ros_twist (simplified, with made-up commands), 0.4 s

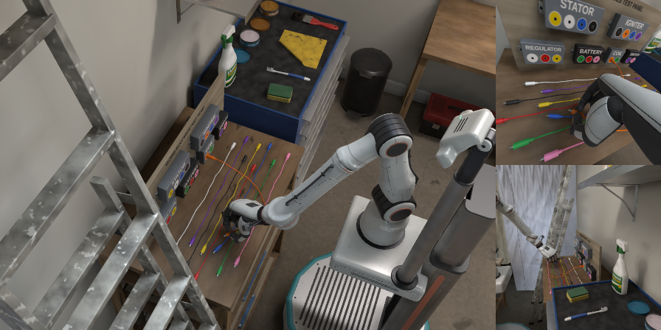R 536 225 37, 20 28 -94, 79 -61 -1, 0, tips 26 53 154, 26 79 156, 9 64 90, -14 61 80, -31 59 73. Base. Camera 176 1174 1737, 20 -58 -79, -92 -38 5

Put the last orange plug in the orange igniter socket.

twist: {linear: {x: 0.057, y: -0.155, z: 0.124}, angular: {x: 0.11, y: 0.11, z: -0.86}}
gripper: {position: 0.000}
thumb: {thumb_x: 0.000, thumb_y: 0.000, thumb_z: 0.000}
index: {index_x: 0.000, index_y: 0.000, index_z: 0.000}
middle: {middle_x: 0.000, middle_y: 0.000, middle_z: 0.000}
ring: {ring_x: 0.000, ring_y: 0.000, ring_z: 0.000}
little: {little_x: 0.000, little_y: 0.000, little_z: 0.000}
cmd_vel: {linear: {x: 0.000, y: 0.000}, angular: {z: 0.000}}
